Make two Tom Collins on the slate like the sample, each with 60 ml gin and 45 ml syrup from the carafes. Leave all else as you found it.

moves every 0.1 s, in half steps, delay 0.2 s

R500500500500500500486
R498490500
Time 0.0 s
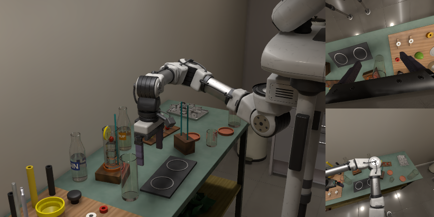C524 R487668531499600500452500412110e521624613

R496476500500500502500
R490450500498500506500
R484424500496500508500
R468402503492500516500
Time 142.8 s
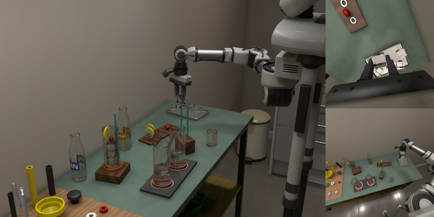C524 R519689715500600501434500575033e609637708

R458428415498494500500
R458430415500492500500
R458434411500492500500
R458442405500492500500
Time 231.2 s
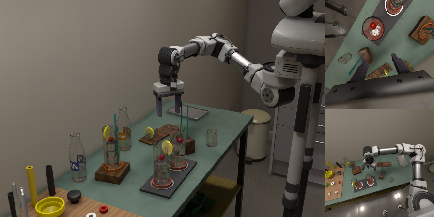C524 R503668618500600500406500465066e561617687

R471502563500538500500
R473506561500538500500
R473510557500538500500
R475518553500538500500
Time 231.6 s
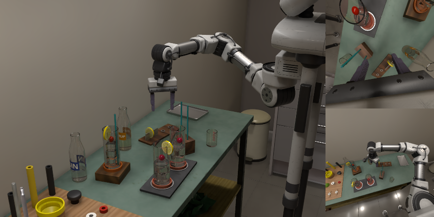C524 R498668630500600500401500488066e564617689

R477526552500540500500
R477536550500540500500
R479544546500538500500
R481548542500538500500
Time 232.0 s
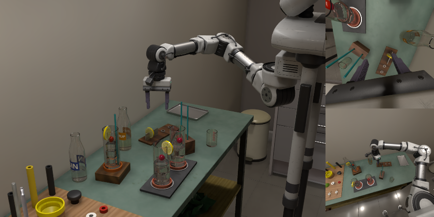C524 R492674642500600500402500520066e567618692

R481550542502538500500
R481552542502540500500
R481552540500538500500
R481550540500536500500
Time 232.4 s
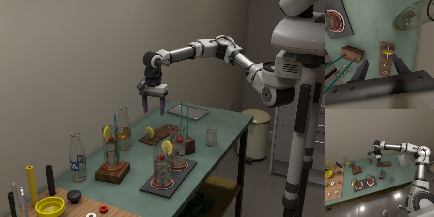C524 R488684651500600500411500546066e567622693

R483544536500532500500
R487534526500526500500
R494522516500516500500
R496510508500508500500
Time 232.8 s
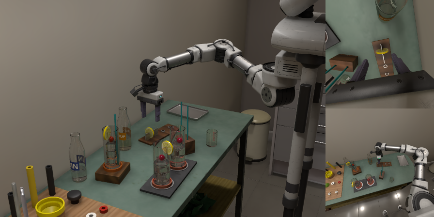C524 R485693658500600500424500565066e567626694

hold
hold
hold
R500514498
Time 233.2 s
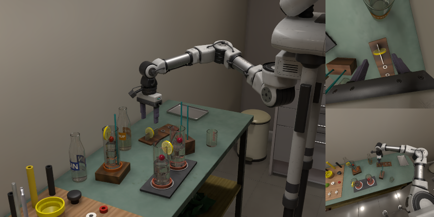C524 R484694659500600500426500568066e566627694

R498530498
R498550498
R496560498
R498558498
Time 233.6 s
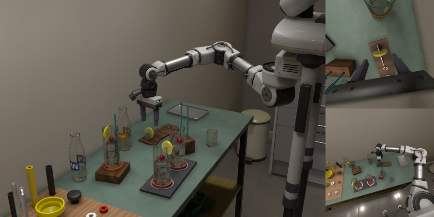C524 R484700659500600500426500567066e566629694

R500548500
R500536500
R500526500
R500514500
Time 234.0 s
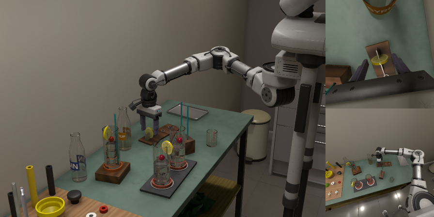C524 R484710658500600500426500567066e564634695

hold
hold
R500500500500500500497
hold
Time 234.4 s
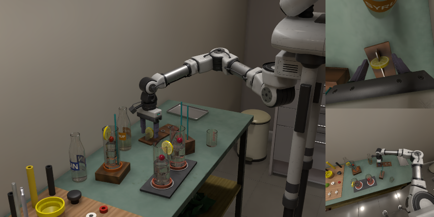C524 R484712658500600500426500567066e564635695

hold
R500500500500500500497
hold
R500500502500500500497
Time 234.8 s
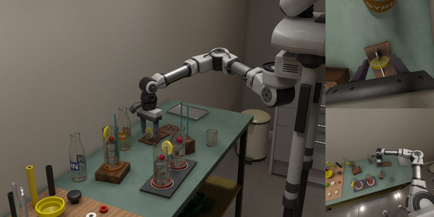C524 R484712658500600500426500567061e564635695

hold
R500500500500500500497
hold
R500500500500500500497
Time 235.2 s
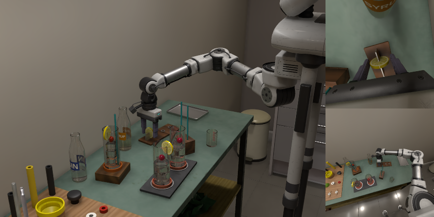C524 R484712659500600500426500567055e564635695

hold
R500498500500500500497
hold
R500500500500500500497
